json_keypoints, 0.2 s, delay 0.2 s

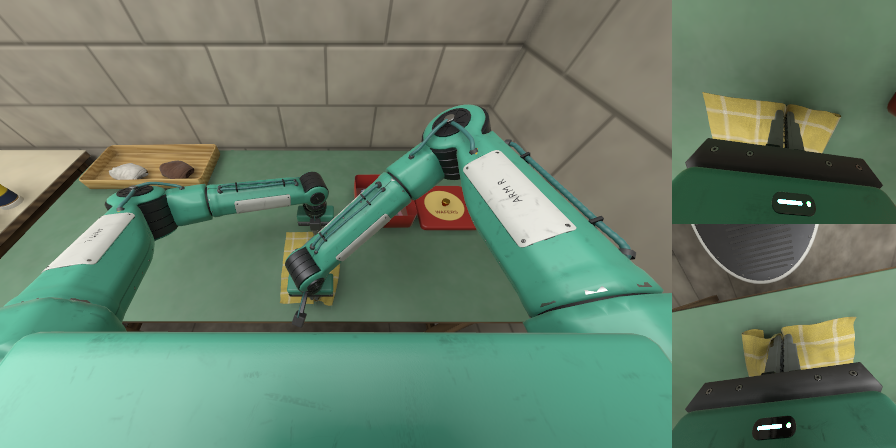R 335 64 16, 5 0 -100, 0 100 0, 2. L 547 63 15, -5 0 -100, 0 -100 0, 3. Base. Head 0 54. Camera 128 1 663, 58 0 -81, 0 -100 0
{"right": {"points": [329.3, 63.6, 136.3, 334.8, 52.6, 16.4, 334.9, 75.0, 16.5]}, "left": {"points": [553.8, 63.7, 135.1, 547.2, 51.7, 15.3, 547.2, 75.0, 15.3]}, "base": [0.0, 0.0, 0.000], "head": [0.002, 0.949]}

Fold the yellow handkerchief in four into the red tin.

{"right": {"points": [329.5, 66.1, 169.8, 334.9, 55.1, 49.8, 335.0, 79.3, 50.0]}, "left": {"points": [554.7, 65.9, 169.7, 547.2, 56.4, 49.9, 547.3, 76.4, 49.9]}, "base": [0.0, 0.1, 0.000]}
